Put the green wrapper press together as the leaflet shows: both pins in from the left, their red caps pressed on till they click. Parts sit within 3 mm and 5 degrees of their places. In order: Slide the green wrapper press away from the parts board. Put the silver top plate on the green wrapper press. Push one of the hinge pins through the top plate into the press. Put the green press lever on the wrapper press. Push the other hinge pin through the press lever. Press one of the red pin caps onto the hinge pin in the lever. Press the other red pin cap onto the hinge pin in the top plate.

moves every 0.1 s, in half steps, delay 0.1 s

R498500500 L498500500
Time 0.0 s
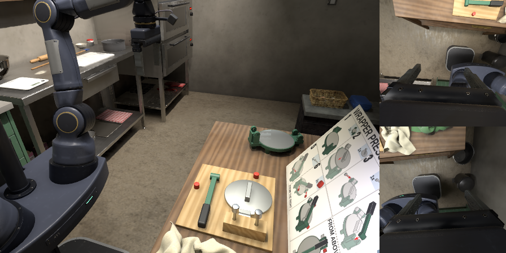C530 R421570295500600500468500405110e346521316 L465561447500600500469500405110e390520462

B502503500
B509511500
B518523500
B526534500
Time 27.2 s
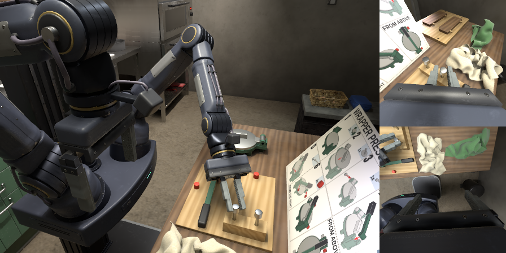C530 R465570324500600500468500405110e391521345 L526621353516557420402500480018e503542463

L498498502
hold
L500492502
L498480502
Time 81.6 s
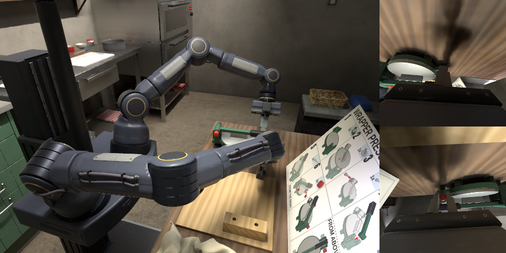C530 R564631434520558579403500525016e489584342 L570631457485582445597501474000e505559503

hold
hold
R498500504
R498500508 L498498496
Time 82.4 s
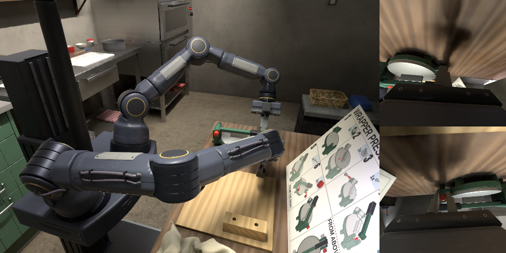C530 R564631436520558579403500525016e489584344 L570631457485583446597501475000e505559503

R501500522 L493498476
R501500520
R499500516e506514508 L495498480
R498500510 L494496486
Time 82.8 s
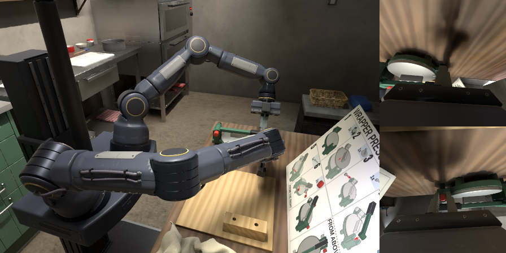C530 R564631436520559578403500525016e490584345 L570631457486583447597500476000e505558502

R496500504 L496496492
R496500498 L498498498
R494500496 L498498502
R494500494 L500498506
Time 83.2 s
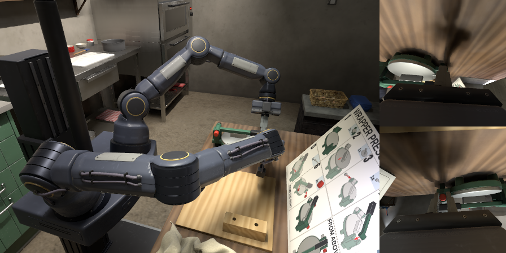C530 R564631436521558579403500525016e489585344 L570631457485582445597501475000e505559503

R494500492 L500498508
L500498508
R496500492
hold
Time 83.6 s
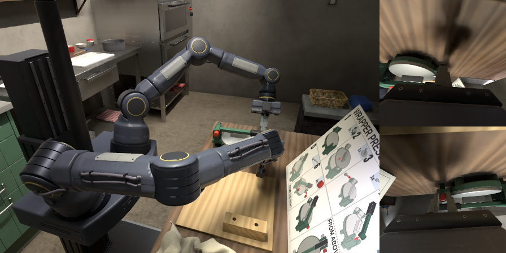C530 R564631436521558579403500526016e489585343 L570631459485582445597501475000e505559503

hold
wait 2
L496498496
hold
hold
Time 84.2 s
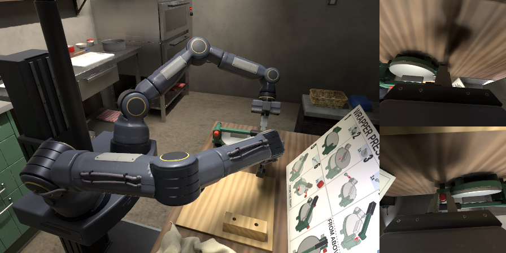C530 R564631436521558579403500525016e489585343 L570631458485582445597501475000e505559503

hold
R494500492500500500510
hold
hold
hold
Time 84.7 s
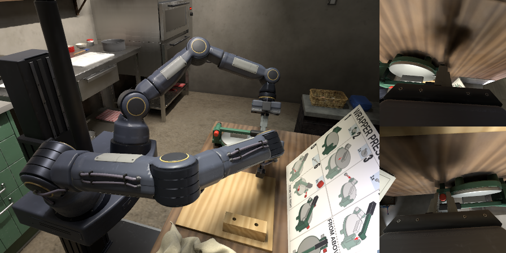C530 R564632435521557579403500526022e489586342 L570631458485582445597501475000e505559503

R498494494 L498494502
R496490490 L500488508
R493480478 L502474514
R487466466 L503458520
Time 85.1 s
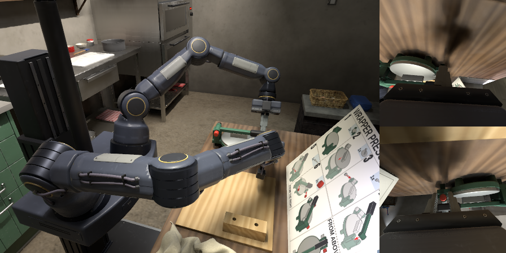C530 R564631434521558579403500526026e489585341 L570630459485582445597501475000e505559503

R487450458500500500540 L505442526500500500540
R485434457500498500540 L505426528500500500540
R489426464500500500540 L505420528500500500540
R489426472500500500540 L503424522500500500540
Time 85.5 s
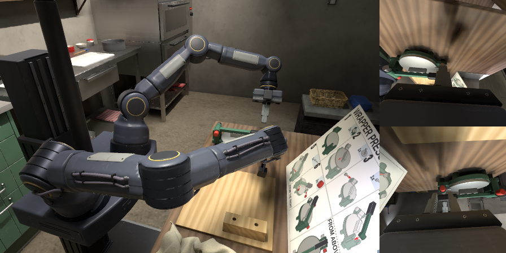C530 R562621426521558579403500525026e485579336 L572619464485582445597501475000e503556503

R491436480500500500531e488474494 L503438518500500500540
R494456486 L502460510500500500540
R496472490 L500476506500500500534
hold
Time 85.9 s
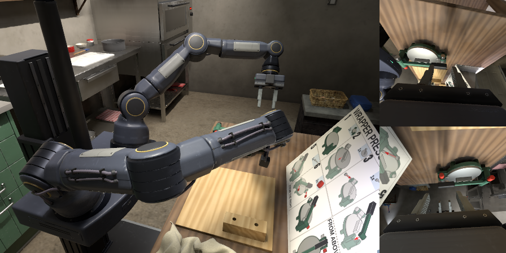C530 R560609422521558579403500526069e482572333 L573606469485582445597500475051e503555501

L496496500
hold
hold
hold
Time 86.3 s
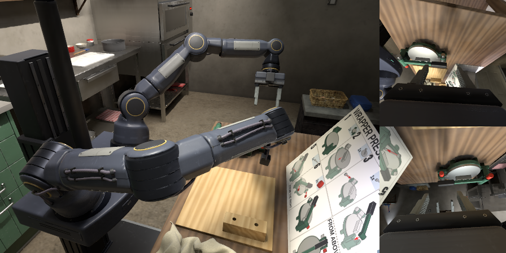C530 R560607421521558579403500525070e481572333 L573605469485582445597501475070e503555501

hold
hold
hold
hold
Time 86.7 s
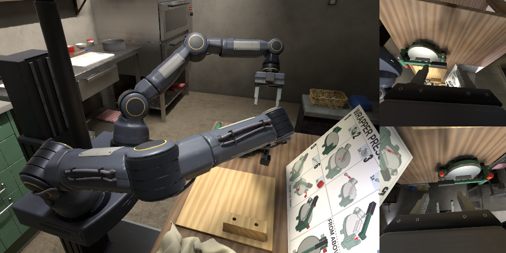C530 R560607421521558579403500525070e481572333 L573605469485582445597501475070e503555501

hold
hold
hold
hold
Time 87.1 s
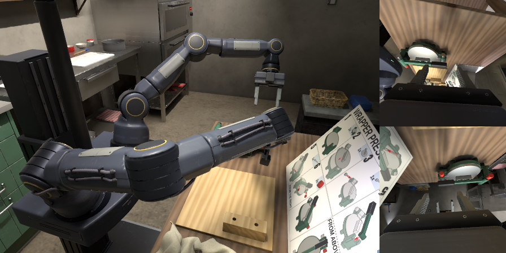C530 R560607421521558579403500525070e481572333 L573605469485582445597501475070e503555501

done
